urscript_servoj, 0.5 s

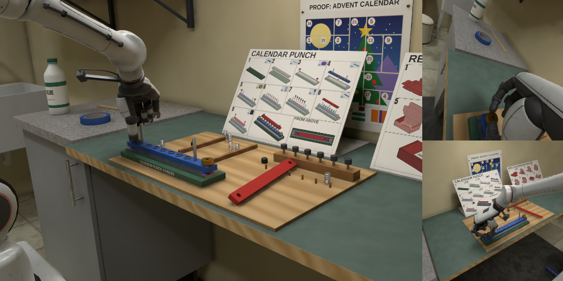R joints -17 -2 117 25 44 -70, 529 243 917, 2 2 -100, 62 78 3, 8, tips 21 45 154, 30 86 157, 9 62 100, -14 58 88, -31 58 80. Torso joints 363. Base. Camera -57 -750 1229, 63 72 -28, 74 -67 -5
servoj([-0.2899, -0.0418, 2.0400, 0.4327, 0.7627, -1.2246])
rq_move(240)
set_thumb([0.021, 0.045, 0.154])
set_index([0.030, 0.086, 0.157])
set_middle([0.009, 0.062, 0.100])
set_ring([-0.014, 0.058, 0.088])
set_little([-0.031, 0.058, 0.080])
set_torso([0.363])
set_base([0.000, 0.000, 0.0000])

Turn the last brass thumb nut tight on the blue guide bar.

servoj([-0.2887, -0.0394, 2.0388, 0.4326, 0.7616, -1.2256])
rq_move(228)
set_thumb([0.025, 0.039, 0.154])
set_index([0.025, 0.090, 0.156])
set_middle([0.009, 0.062, 0.099])
set_ring([-0.014, 0.058, 0.089])
set_base([0.000, 0.000, -0.0001])
